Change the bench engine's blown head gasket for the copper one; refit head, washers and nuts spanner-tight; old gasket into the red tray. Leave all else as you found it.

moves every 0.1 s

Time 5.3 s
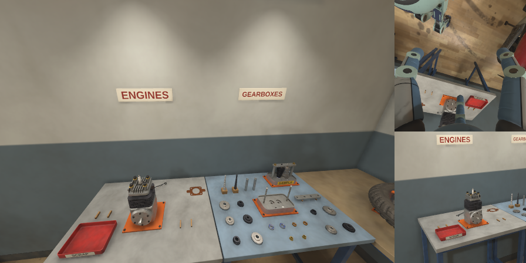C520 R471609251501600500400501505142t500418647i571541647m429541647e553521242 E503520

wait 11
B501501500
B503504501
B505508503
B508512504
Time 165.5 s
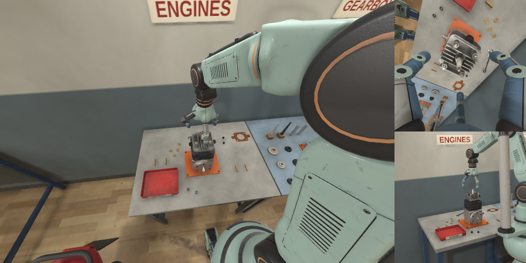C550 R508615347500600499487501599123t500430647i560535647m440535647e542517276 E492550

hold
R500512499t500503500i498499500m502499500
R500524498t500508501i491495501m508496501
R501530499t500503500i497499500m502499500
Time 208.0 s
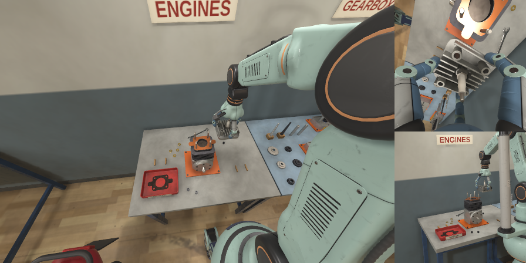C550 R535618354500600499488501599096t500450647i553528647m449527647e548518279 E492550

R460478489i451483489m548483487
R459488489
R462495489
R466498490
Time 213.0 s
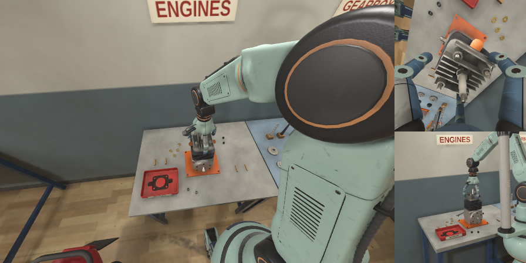C550 R508631345500600499487501599116t500434647i557533647m443533647e539520281 E492550

R500484500i490495500
R500475499t500508500i496498500m510494500
R499469500500499500500t500505500i502502500m499501500
R493466502500493500500t500504500m495503500
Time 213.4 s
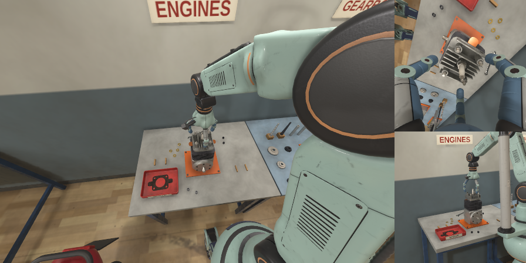C550 R508620345500600499485501599100t500445647i554531647m450529647e541518277 E492550

R485469504500486500500t500505500
R473481508500482500500t500506500
R464495511499482500500t500507500
R461505512499482500500
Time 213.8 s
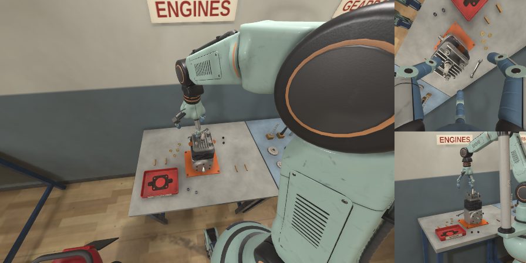C550 R495613349501600498460502592100t500453647i556532647m446531647e537519279 E492550

R463513511500483500500
R466521509501483500500t500508494
R471527507501482501500t500511490
R474532507500482501500t500510489
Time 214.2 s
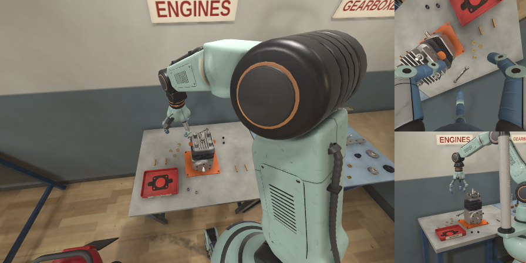C550 R481623352501600499437502578093t500463639i556532647m446531647e528525287 E492550

R478535507500482500500t500512491
R481537506500482500500t500508495
R482537504500482501500
R483537504501483501500
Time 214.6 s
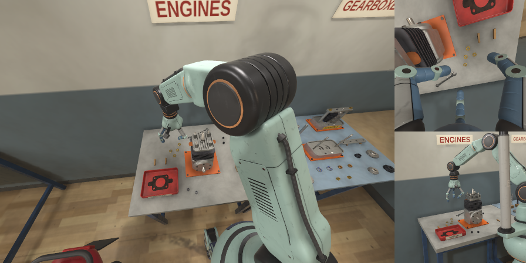C550 R473639355501600498419502558087t500472633i556532647m446531647e520534295 E492550

R484538504501483501500
R486540504500482500500
R488539504500482500500t500501504i490494501m510494501
R490540503501482500500t500490507i496498500m504498500
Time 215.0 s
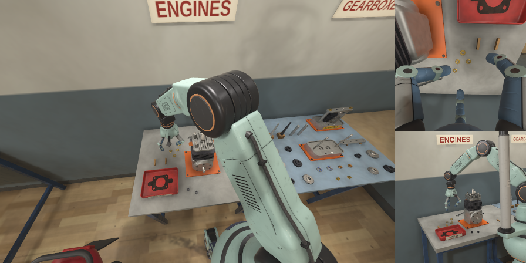C550 R467654356502600499407502537084t500473634i554531647m448530647e513543301 E492550

R493540502501483501500t500497501i491495499m510495499
R496540501500483501500t500501496i491495499m509495499
R498538500500485500500t500505495i490495500m510494499
R499534500501491500500i489494497m510494494
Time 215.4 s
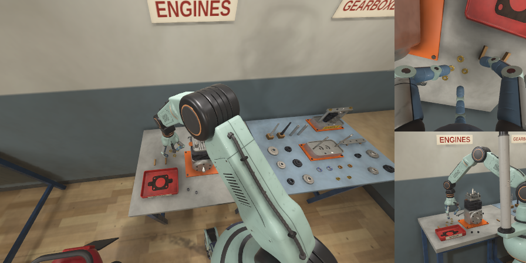C550 R465673357502600499401502512065t500472633i542524647m461523646e508553307 E492550

R500531500i490494493m510494490
R501526500t500498503i490494489m511494488
R500520500t500492508i490494489m510494492
R500511500t500489508i490494493m510494496
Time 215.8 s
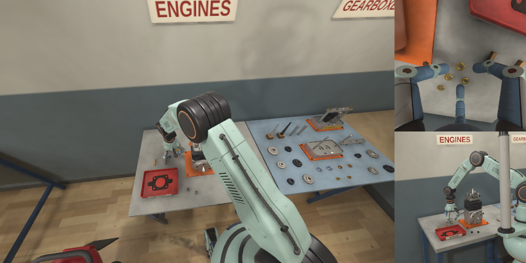C550 R465683357501600500401501510048t500466639i528516634m474515634e505559310 E492550

Ri491495497
Rt500510494i490494494m509495494
Rt500506493i496498500m502499500
Rt500509494i499499500m501499500
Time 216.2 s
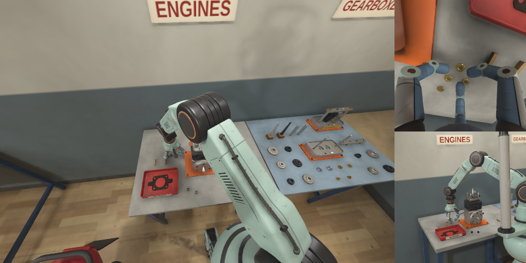C550 R465683357501600500401501511033t500469635i519511631m482511631e505560310 E492550

Rt500507494i490494495m510494495
Rt500502498i500500501m499501501
Rt500505498i499499500m501500500
Rt500503501i506503503m494504503
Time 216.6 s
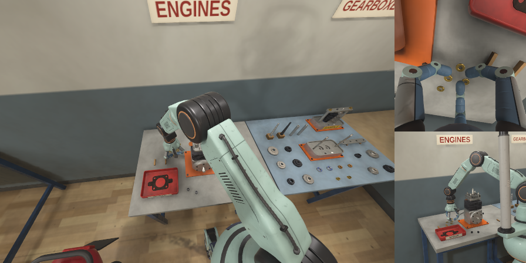C550 R465683357501600500401501511026t500476632i517509631m484510631e505560310 E492550

Rm496502502
hold
Ri501501501
hold
R500501500
R500508500
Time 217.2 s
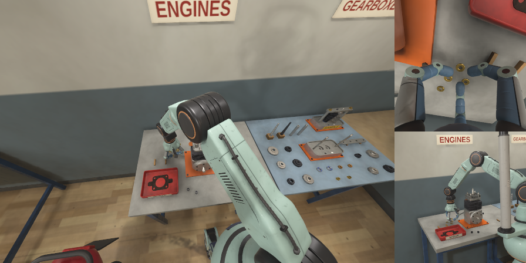C550 R465683357501600500401501511030t500477633i520511633m480511633e505560310 E492550

R500515500
R500515501
R500511501
R500507500
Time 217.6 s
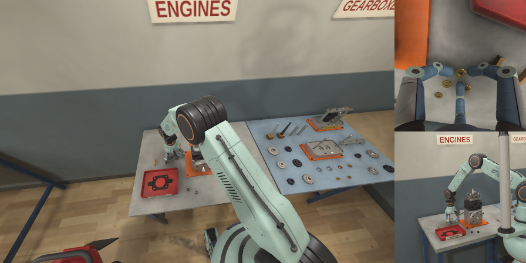C550 R465689357501600500401501511030t500477633i520511633m480511633e504564312 E492550

R500505499
hold
R500501500
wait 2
Rt500505500i496498500m504498500
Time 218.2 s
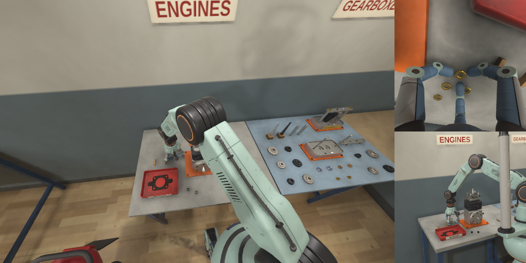C550 R465690357501600500401501511029t500478633i520511632m480511633e504564312 E492550

hold
Rt500505500i496498500m504498500
Rt500504500i496498500m504498500
Rt500503500i496498500m504498500
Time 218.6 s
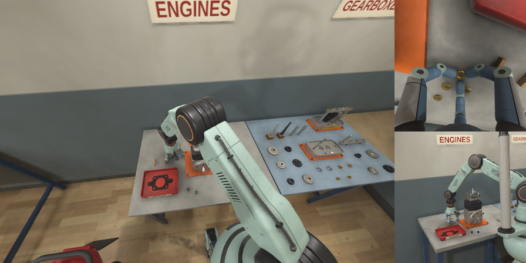C550 R465690357501600500401501511017t500484633i515509632m485509632e504564312 E492550

Rt500503500i496498500m504498500
Rt500504500i496498500m504498500
Rt500501499i497498498m503498498
Rt500502498i496498497m505497497
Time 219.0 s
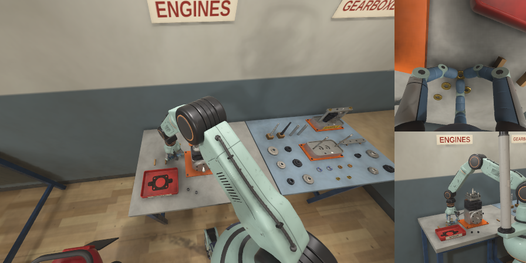C550 R465690357501600500401501511014t500486633i513508633m486508633e504564312 E492550

Rm505497496
Rt500503498
Rt500504497i495497496m505497496
hold
Ri493496496m507496496
hold
R500498500t500506497i492496495m508495495
R500493500
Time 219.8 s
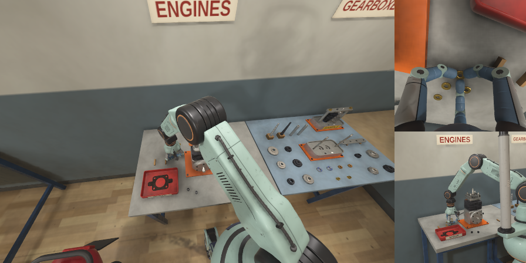C550 R465689357501600500401501511014t500485632i513507632m487508632e504564312 E492550

R500485500t500507495i491495493m510495493
R500477500
R500468500
R501461500
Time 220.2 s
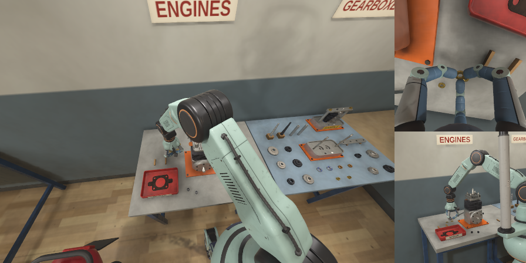C550 R465678357501600500401501511014t500485632i513508632m487508632e506558309 E492550

R502454499
R504451498499500500500
R507449496
R511449494
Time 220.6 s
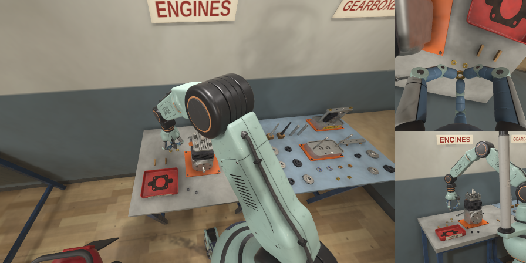C550 R468656356501600500401501510014t500485632i513508632m487508632e512545303 E492550

R513449493
R515451492
R516451492499500500500
R517451491
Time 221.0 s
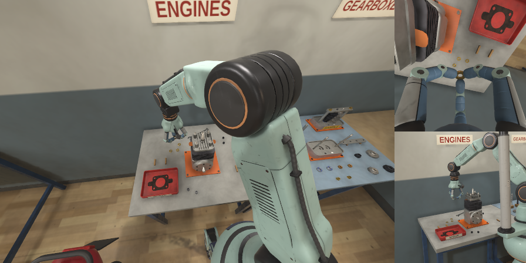C550 R474635352500600499401500510014t500485632i513508632m487508632e521532294 E492550

R519453490
R522454488
R526461486
R530469484
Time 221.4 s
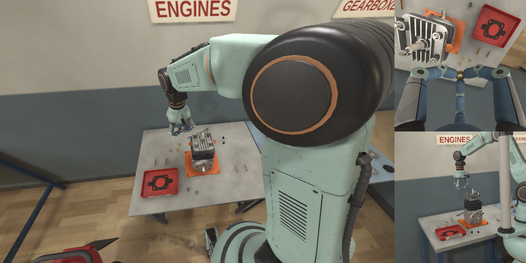C550 R485616347500600499401500510014t500485632i513508632m487508632e531522283 E492550

R532481482499500500500
R532491482
R528501485
R523509488
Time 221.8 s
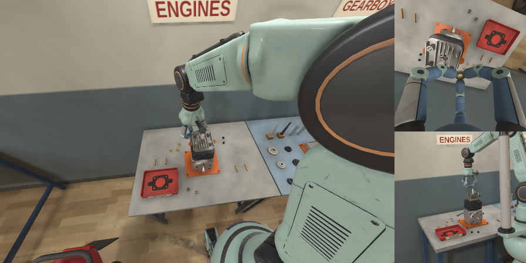C550 R496613340499600499401499510014t500485632i513508632m487508632e539517274 E492550

R515514492
R507515497i490494493m510493493
R502513500
R500507500
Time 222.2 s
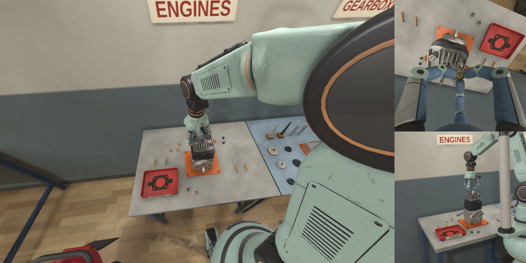C550 R501619338500600498401500510014t500485632i513507632m487507632e541516273 E492550

hold
hold
R500503500
R500507499
R500509499
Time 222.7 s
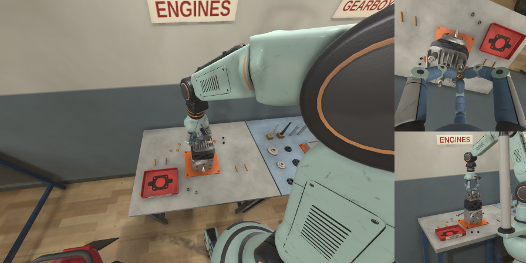C550 R501621338500600499401500510014t500485632i513507632m487507632e540517274 E492550

R500508499
R500507500
R500507500
R500506500
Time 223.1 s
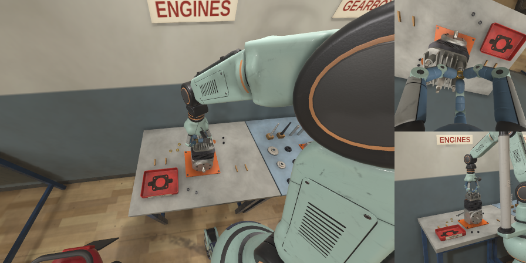C550 R501624338500600499401500510014t500485632i513507632m487507632e539517275 E492550

R500505500
R500504500
R500504500
R500505500
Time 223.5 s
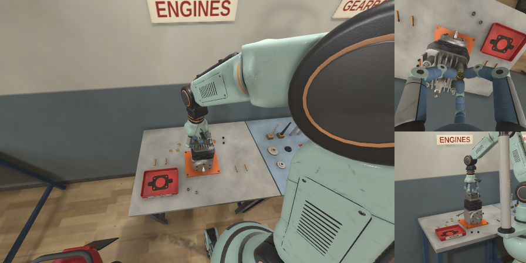C550 R501626338500600499401500510014t500485632i513507632m487507632e539518276 E492550

R500506500
R500504500
hold
hold
Rt500506496i492496495m507495495
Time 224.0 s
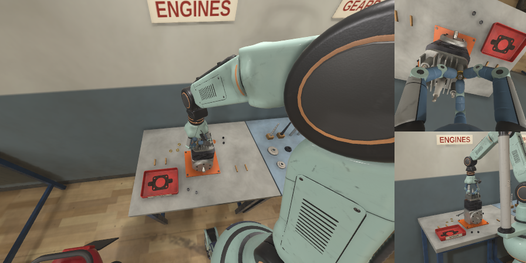C550 R501628338500600499401500510014t500485632i513507632m487507632e538518277 E492550

Rt500502499i497499499m503498499
Rt500499500i501500500m499501500
Rt500496500i503502500m497502500
Rt500494500i505503500m495503500
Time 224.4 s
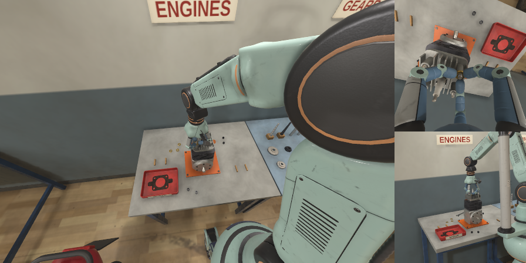C550 R501628338500600499401500510016t500483632i514508632m486508632e538518277 E492550

Rt500494500i506504500m494503500
Rt500496500
hold
Rm499501500
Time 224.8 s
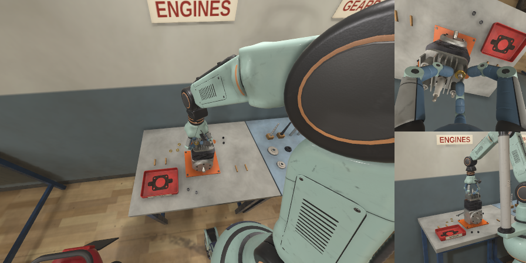C550 R501628338500600499401500510030t500477632i520511632m480511632e538518277 E492550

hold
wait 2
R500493500
R500484500
R500475500
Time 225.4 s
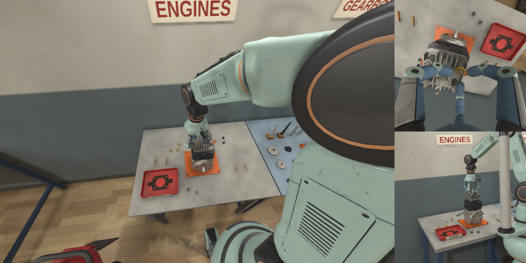C550 R501623338500600499401500510030t500477632i520511632m480511632e539517275 E492550

R498471502
R488473511500504500500
R477479521500508500500
R469492530500510500500
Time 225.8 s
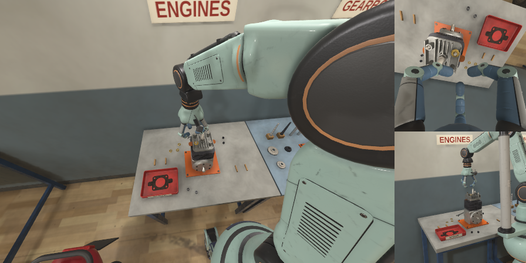C550 R495613342500600499401500516030t500477632i520512632m480511632e538517276 E492550

R465506533500510500500
R468522530500509500500
R472533527501509500500
R476541522501510501500
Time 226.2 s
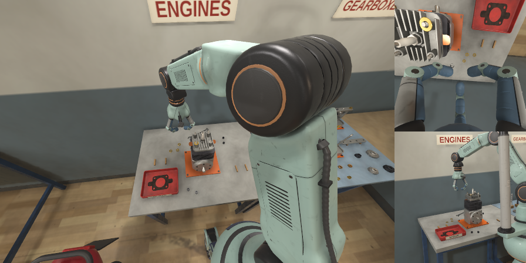C550 R481623356501600499405501532030t500477632i520512632m480511632e527527289 E492550

R479545519501510501500
R482548517500510501500
R485549515500510501500
R487549513501510501500
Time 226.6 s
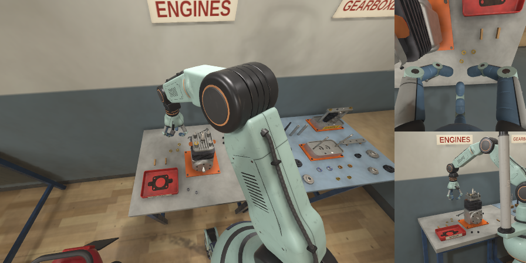C550 R473644363500600498411501546030t500477632i520512632m480511632e519539301 E492550

R488549511501509500500
R491549509501509500500
R494548506501510501500
R496543504501510501500
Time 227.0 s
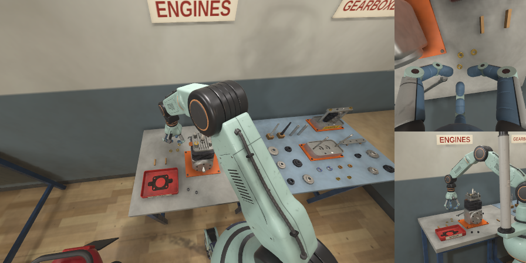C550 R469664367500600499419500558030t500477632i520512632m480511632e512552309 E492550

R498539501500509501500
R500535500
R501531500
R500525500
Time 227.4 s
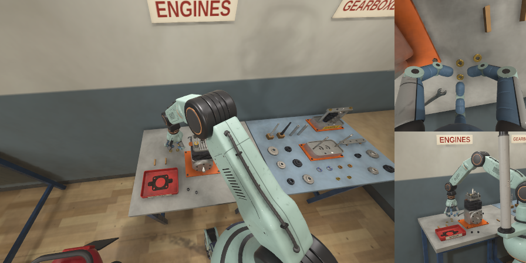C550 R469679367499600499422500563030t500477632i520512632m480511632e509560313 E492550

R500520500
R500511500
hold
hold
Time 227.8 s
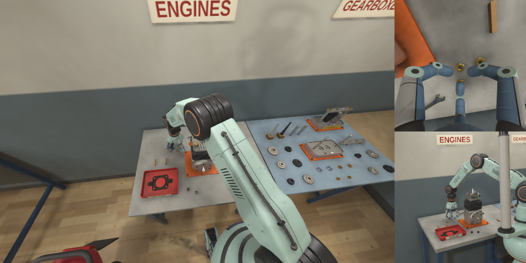C550 R469683367499600499422500563030t500477632i520512632m480511632e508564315 E492550

R500508500
R500516500
R500516500
R500511500
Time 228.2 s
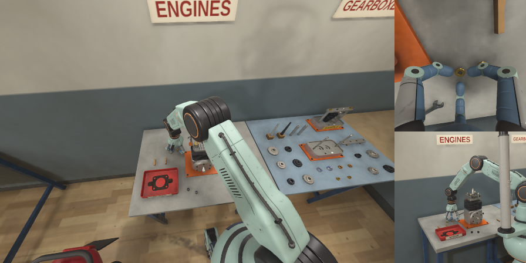C550 R469688367499600499422500563030t500477632i520512632m480511632e508567316 E492550

R501507500
R500504500
hold
R500501500
R500501500
hold
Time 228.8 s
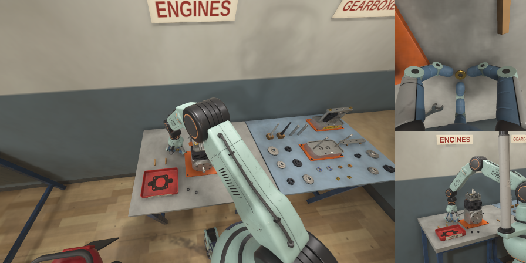C550 R469690367499600499422500563030t500477632i520512632m480511632e507568316 E492550

Rt500505500i496498500m504498500
hold
Ri496498500
Rt500503500i496497500m504498500
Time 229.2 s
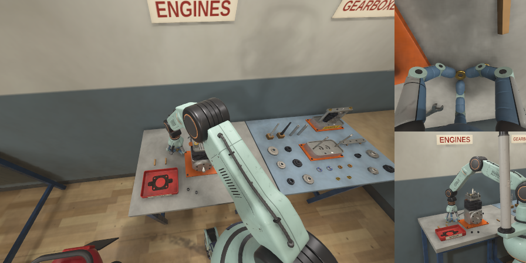C550 R469690367499600499422500563022t500482632i516510632m483510632e507568316 E492550

Ri496497500
Rt500503500i496498500m504498500
Rt500503500i496498500m504498500
Rt500499500i499500500m500499500
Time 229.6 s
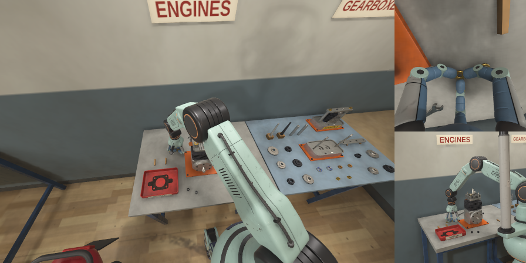C550 R469690367499600499422500563015t500484632i513508633m487508633e507568316 E492550

Rt500502498i496497497m504497497
hold
Rm504498497
Ri496497497
Rt500504498i495497496m505497496
Ri494496496m506497496
hold
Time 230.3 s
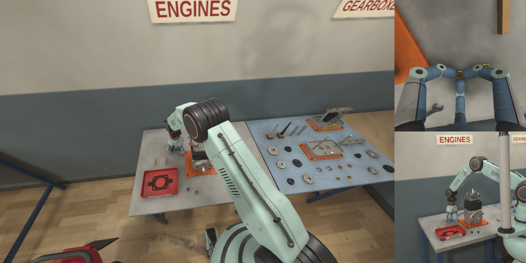C550 R469690367499600499422500563015t500483632i512507632m487508632e507568316 E492550

R500500500t500505497i493495495m507496495
R500495500
R500488500t500507496i492494494m508495494
R500478500i491494493m509494493
